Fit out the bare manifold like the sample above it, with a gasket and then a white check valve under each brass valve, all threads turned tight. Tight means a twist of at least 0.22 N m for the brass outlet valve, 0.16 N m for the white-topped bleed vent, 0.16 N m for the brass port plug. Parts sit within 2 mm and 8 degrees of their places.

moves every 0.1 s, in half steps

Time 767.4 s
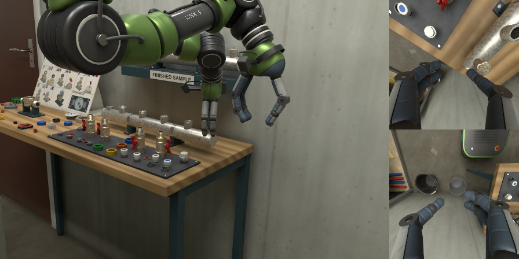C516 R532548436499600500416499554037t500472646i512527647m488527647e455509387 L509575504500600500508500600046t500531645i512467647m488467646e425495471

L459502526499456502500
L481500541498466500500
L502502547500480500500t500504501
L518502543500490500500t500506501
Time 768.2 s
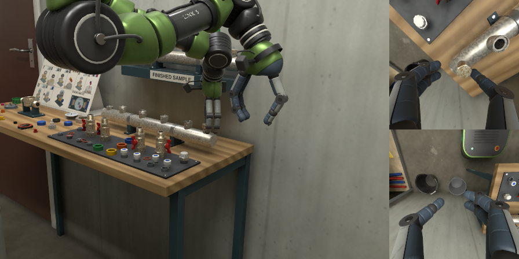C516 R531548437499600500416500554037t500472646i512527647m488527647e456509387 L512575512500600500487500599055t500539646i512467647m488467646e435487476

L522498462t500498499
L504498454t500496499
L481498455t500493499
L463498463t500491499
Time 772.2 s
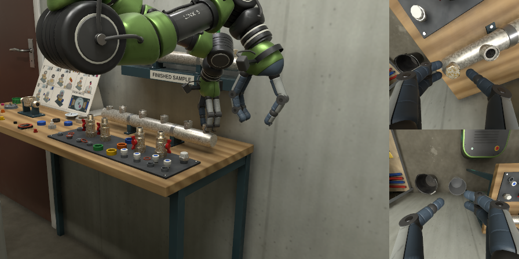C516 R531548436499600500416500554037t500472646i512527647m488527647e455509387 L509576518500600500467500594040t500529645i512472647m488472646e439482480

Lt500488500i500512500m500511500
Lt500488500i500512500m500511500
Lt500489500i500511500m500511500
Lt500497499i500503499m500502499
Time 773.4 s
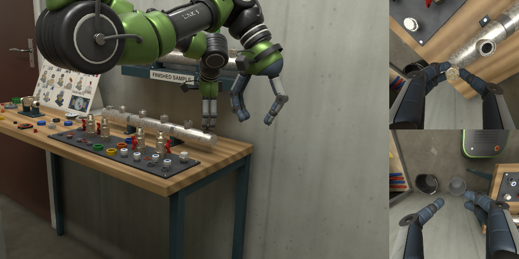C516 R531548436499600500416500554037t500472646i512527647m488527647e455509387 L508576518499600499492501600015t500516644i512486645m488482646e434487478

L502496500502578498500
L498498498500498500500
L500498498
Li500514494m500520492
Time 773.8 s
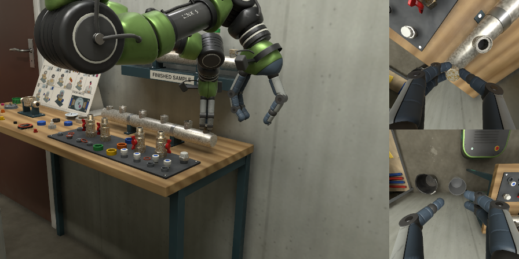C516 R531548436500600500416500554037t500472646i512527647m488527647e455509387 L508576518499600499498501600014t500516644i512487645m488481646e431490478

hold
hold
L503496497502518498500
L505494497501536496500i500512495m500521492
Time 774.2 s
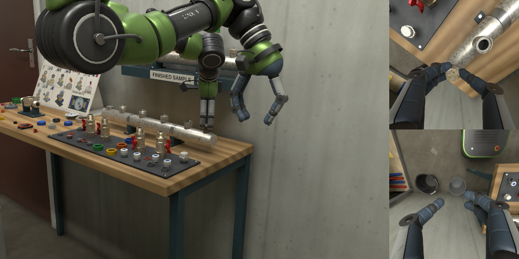C516 R531548437500600500416500554037t500472646i512527647m488527647e455509387 L508576518499600499502501600014t500516644i512487645m488482646e431490478

L507494496501550496500
L507494496502552498500
L507494496502540498500
hold
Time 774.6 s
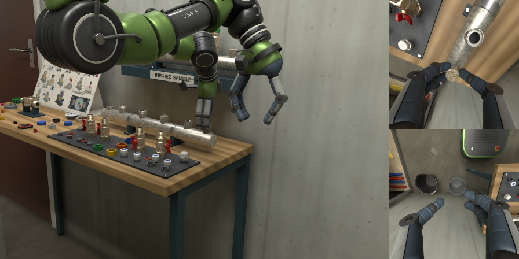C516 R531548437500600500416500554037t500472646i512527647m488527647e455509387 L508576518500600500526500597015t500516644i512486645m488482646e425494477

hold
hold
hold
Lt500489496i500507498m500511497
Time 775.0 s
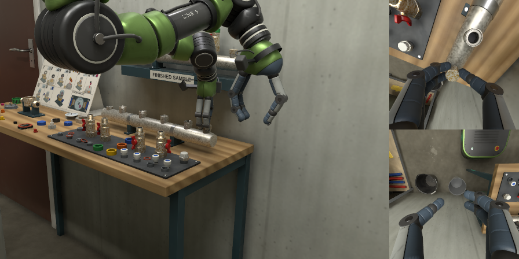C516 R531548437500600500416500554037t500472646i512527647m488527647e455509387 L508576518500600500527500596015t500516644i512486645m488481646e424495476

L509492494t500501500i500501500m500501500
L506470492502498498500t500501500i500499500m500499500
L503446487500488498500t500502500i500497500m500497500
L486440466500468500500t500501499i500497499m500496499
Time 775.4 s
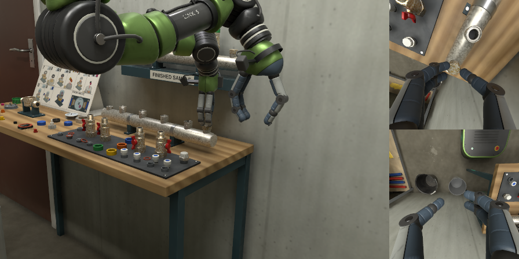C516 R531548436499600500416500554037t500472646i512527647m488527647e455509387 L509570517501600500523500597020t500519644i512484646m488479646e423495476

L464456441500452500500t500506500i500491500m500493500
L447494420500438500500t500507500
L442524411500434500500t500506501i500492501
L441548411500432502500t500504501
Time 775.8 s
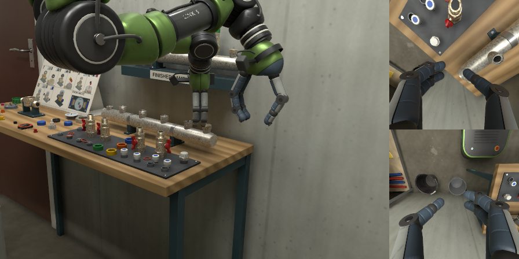C516 R531548436500600500416500554037t500472646i512527647m488527647e455509387 L501570503501600500488500599034t500526645i512475646m488474646e419498470

L446556416500436502500
L452552427500450502500
L462540443498468500500
L475522465498484500500
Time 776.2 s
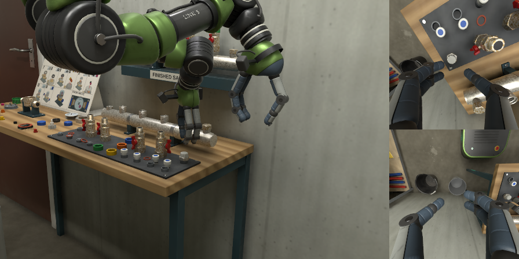C516 R531548436499600500416500554037t500472646i512527647m488527647e456509387 L494578492501600501462499593037t500528645i512474646m488474646e417500466

hold
L495502495
hold
hold
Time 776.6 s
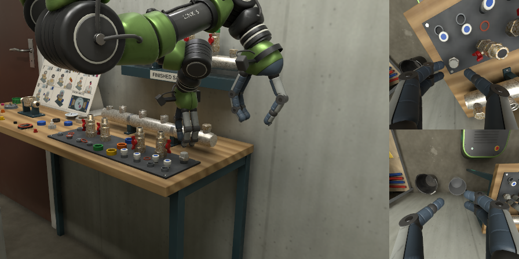C516 R531548436499600500416500554037t500472646i512527647m488527647e456509387 L492579490500600500459500591037t500528645i512474646m488474646e416500466

hold
L498514500
L498530500500502500500
L498542500
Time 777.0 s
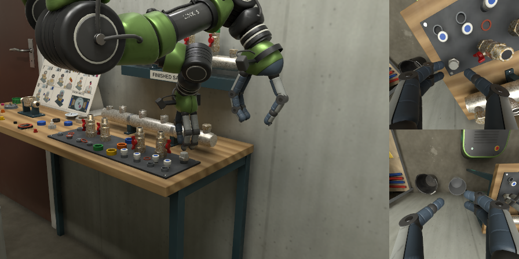C516 R531548436499600500416500554037t500472646i512527647m488527647e456509387 L492582490500600500460500592037t500528645i512474646m488474646e417500466

L498544500
L498542500
L496538501
L498524500
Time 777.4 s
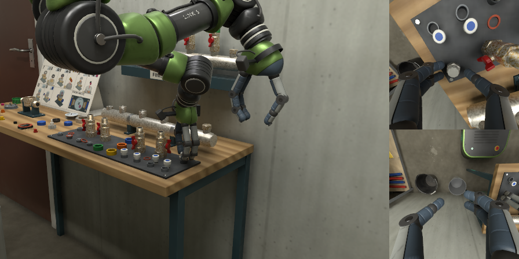C516 R531548436499600500416500554037t500472646i512527647m488527647e456509387 L492590491500600500460500592037t500528645i512474646m488474646e421498466

hold
hold
hold
Lt500496500i500504500m500503500
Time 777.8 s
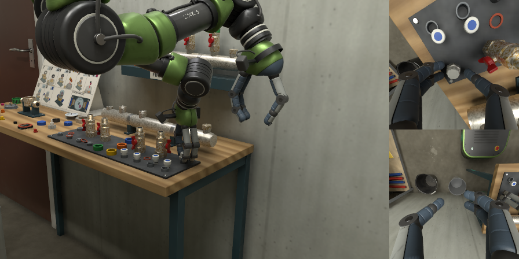C516 R531548436499600500416500554037t500472646i512527647m488527647e456509387 L493590491500600500460500592037t500528645i512474646m488474646e422497466

Lt500488500i500511500m500511500
Li500511500
Lt500488500i500512500m500511500
Lt500499500i500501500m500499500
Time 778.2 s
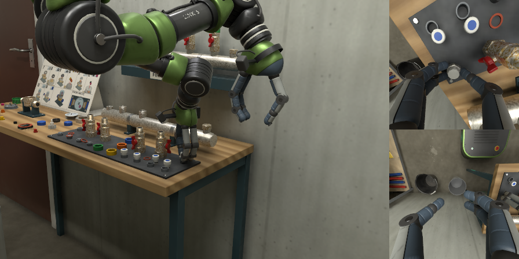C516 R531548436499600500416500554037t500472646i512527647m488527647e456509387 L493590491500600500460500592020t500519647i512481648m488482647e422497466

Lt500492496i500506497m500504498
Lt500484492i500512494m500510495
Lt500479490i500517493m500515494
L498494500t500481491i500518493
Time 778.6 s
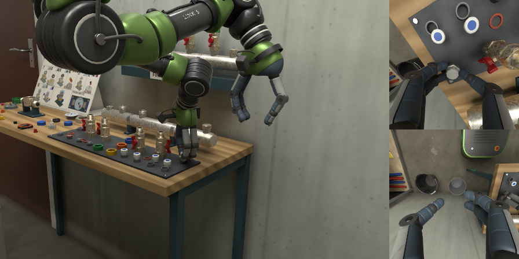C516 R531548436499600500416500554037t500472646i512527647m488527647e456509387 L493590491500600500460500592017t500516644i512481647m488483646e422497466

L498472498i500519493m500514495
L498446498t500482492
L496422501500496500500
L493410506500492500500
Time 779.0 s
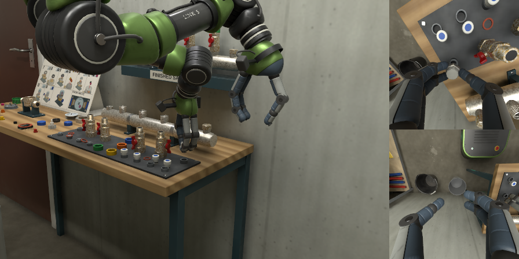C516 R531548436499600500416500554037t500472646i512527647m488527647e456509387 L493583491500600500460500592017t500516644i512481647m488483646e418499466

L480408521500484500500
L466414539500480500500
L447434563500474500500
L431456584500472500500
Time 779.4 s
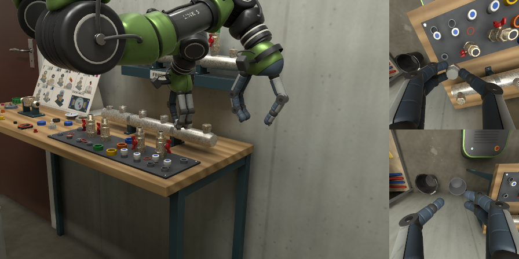C516 R531548436499600500416499554037t500472646i512527647m488527647e456509387 L487568498500600500448500586017t500516644i512481647m488483646e412502467

L420478598500470500500
L413490604500470502500
L412496608500470502500
L412498608500470502500
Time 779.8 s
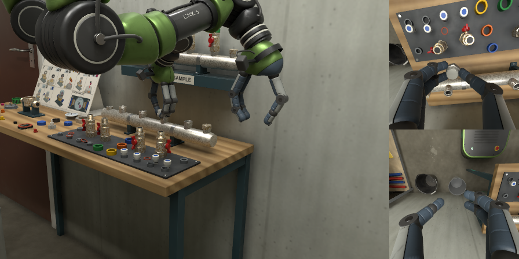C516 R531548436499600500416500554037t500472646i512527647m488527647e456509387 L472566516500600500434500575017t500516644i512481647m488483646e404504472

L412498608502468500500
L412498606502468500500
L412498606502468500500
L412498606500470500500
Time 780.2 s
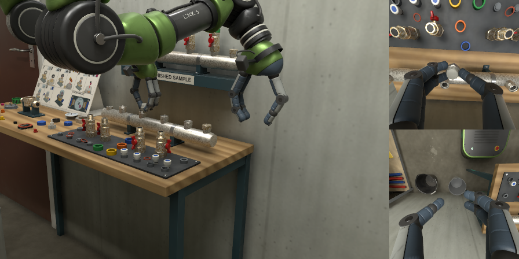C516 R531548436499600500416500554037t500472646i512527647m488527647e456509387 L457566535501600500421501561017t500516644i512481647m488483646e399505476

L412498608500470502500
L414498608502468502500
L414498608502468502500
L412498606502468500500
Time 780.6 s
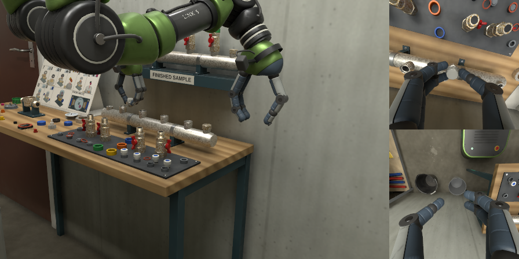C516 R531548437499600500416500554037t500472646i512527647m488527647e455509387 L443566554500600500411500545017t500516644i512481647m488483646e398504483

L412498606500470500500
L412498606500470500500
L413498606500474502500t500483493i500520492
L417498603502478502500
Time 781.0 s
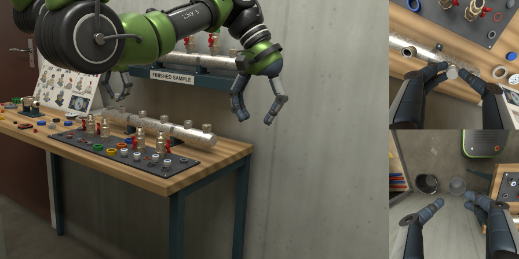C516 R531548437500600500416500554037t500472646i512527647m488527647e455509387 L428566573500600499404500529017t500516644i512481646m488483646e398501494

L429496586
L445496564
L467496536
hold
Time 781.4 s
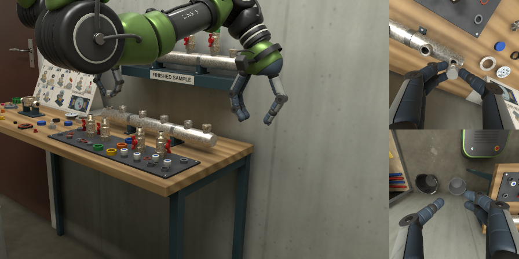C516 R531548437500600500416500554037t500472646i512527647m488527647e455509387 L419566584500600500403500526017t500516644i512481646m488483646e397497502

hold
hold
hold
hold
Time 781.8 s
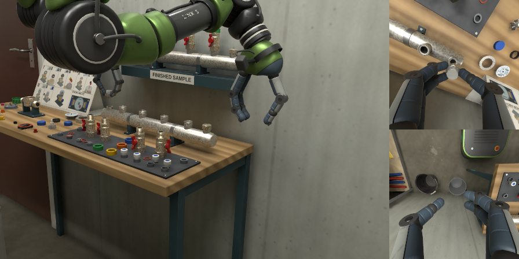C516 R531548437500600500416500554037t500472646i512527647m488527647e455509387 L419566584500600500403500526017t500516644i512481646m488483646e397497503

L499500496
hold
hold
hold
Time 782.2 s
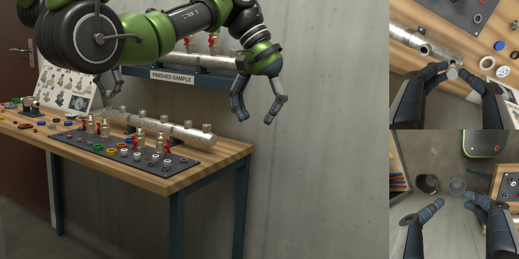C516 R531548437500600500416500554037t500472646i512527647m488527647e455509387 L419566584500600500403500526017t500516644i512481646m488483646e397497503

L502512498
L502526500
L502538500
L500538500
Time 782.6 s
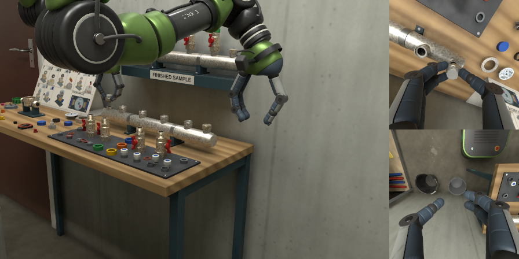C516 R531548437500600500416500554037t500472646i512527647m488527647e455509387 L419571584500600500403500526017t500516644i512481646m488483646e397497504

L500532500
L500524498500508500500
L500514498500548500500
L500506498500594498500
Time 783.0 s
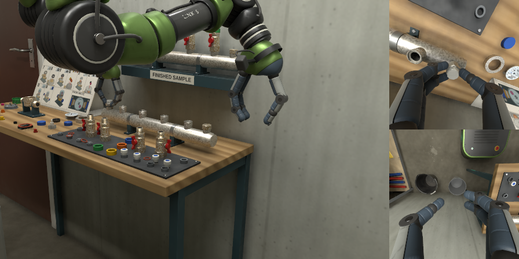C516 R531548437500600500416500554037t500472646i512527647m488527647e455509387 L419575584500600500408500539017t500517645i512481646m488484645e397497504

L502500498500628498500
L502500498502636500500
L500500498504598501500
L500500498504554501500
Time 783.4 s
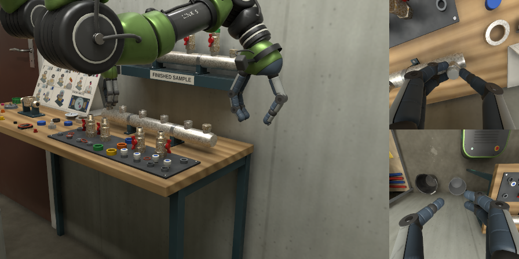C516 R531548436500600500416500554037t500472646i512527647m488527647e455509387 L420575584500600500453500588017t500517645i512482646m488484645e391503493

hold
hold
hold
hold
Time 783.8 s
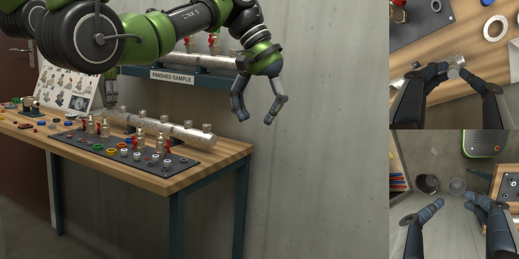C516 R531548437500600500416500554037t500472646i512527647m488527647e456509387 L420575584500600500458500591017t500517645i512482646m488484645e390503491

Lt500491497i500510497m500506498
Lt500501500i500501500m500501500
Lt500501500i500499500m500499500
Lt500502500i500497500m500497500
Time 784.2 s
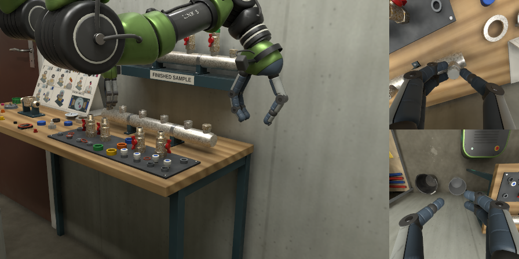C516 R531548436500600500416500554037t500472646i512527647m488527647e455509387 L420575584500600500458500591020t500519645i512480646m488483646e390504491

Lt500503500i500496500m500496500
Lt500509500i500492500m500491500
Lt500514500i500488500m500483500
Li500491500m500487501
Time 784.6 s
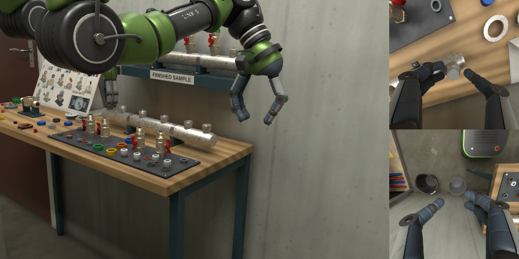C516 R531548437500600500416500554037t500472646i512527647m488527647e455509387 L420575584500600500458500591041t500530645i512471646m488472646e390504491

Li500494500m500492501
hold
L502498491500508500500
L507496478498522500500
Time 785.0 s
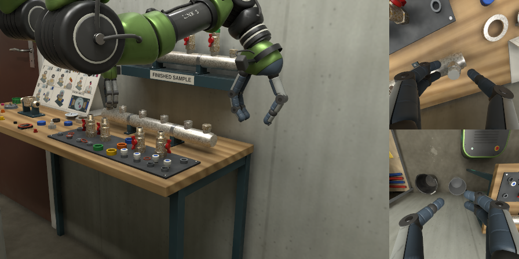C516 R531548437500600500416500554037t500472646i512527647m488527647e455509387 L420575583500600500460500592050t500534645i512467646m488467647e390504491

L515496468498536500500
L524496470500544500500
L523498468502546500500
L519498465502546500500t500498500
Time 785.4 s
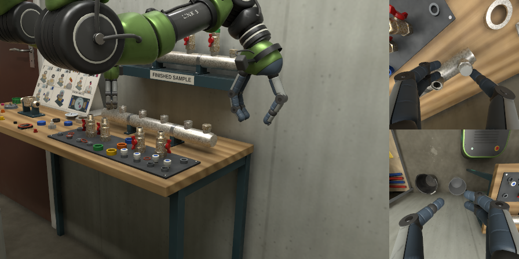C516 R531548437500600500416500554037t500472646i512527647m488527647e455509387 L423575579500600500484500599054t500538645i512467646m488467647e388506486

L507500457500538500500
L495500452t500494500
L479500453t500492500
L460500462t500491500
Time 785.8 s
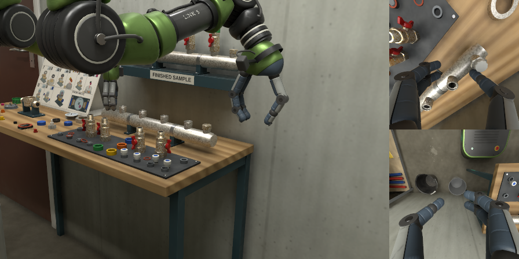C516 R532548436499600500416500554037t500472646i512527647m488527647e455509387 L425574572501600500499500600052t500537646i512467646m488467647e384508478

L445500482t500491499
L442502507
L460502532
L482502545t500503500
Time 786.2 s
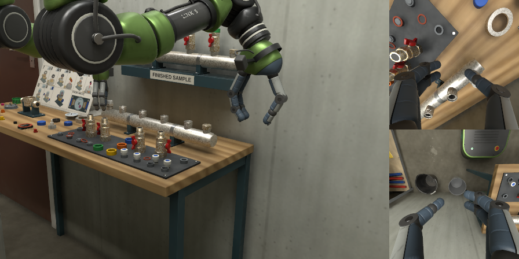C516 R531548436500600500416500554037t500472646i512527647m488527647e455509387 L416575572500600500497500600044t500528645i512467646m488467647e382508476

L506500544t500505501
L523498536t500507501
L538496522t500508501
L549496507t500508501
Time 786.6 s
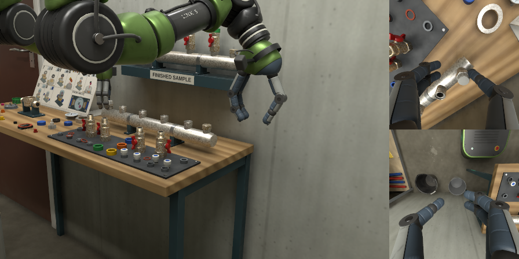C516 R531548437500600500416500554037t500472646i512527647m488527647e456509387 L418575579500600500496500600052t500537646i512467646m488467647e384507482

L544498486
L534498468
L516500455t500497500
L499500451t500495500
